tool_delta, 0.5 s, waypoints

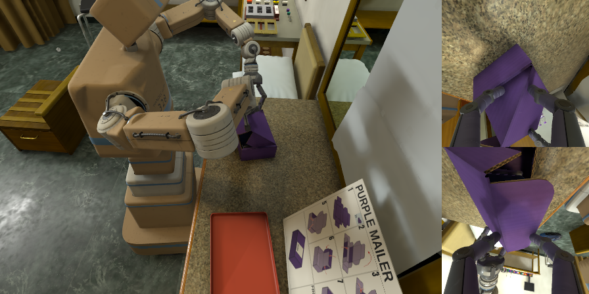R 77 629 729, 4 80 60, -98 14 -11, 50, tips 0 -34 146, 0 33 147. L 137 690 845, 6 79 -61, 88 -33 -34, 40, tips 0 30 146, 0 -26 146. Base. Camera 785, 0 75 66, 100 0 0

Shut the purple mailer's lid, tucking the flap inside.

R514499519512498489507t500497499i500503500 L497493501485500512499t500499500i500501500 B500500500
